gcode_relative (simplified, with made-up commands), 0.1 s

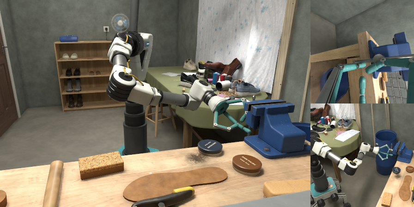R 729 -405 873, 79 -50 -35, -17 -73 67, 12, tips 0 6 197, 13 7 146, -14 8 146. Base. Camera 750 -1261 1237, -41 86 -31, 90 43 0

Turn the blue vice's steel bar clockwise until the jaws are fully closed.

G91 G1 X10.8 Y7.7 Z14.6 A0.0 B0.0 C0.0 S11.7
M100 (thumb) 0.0 -1.4 1.2
M100 (base) -0.3 -0.1 0.0
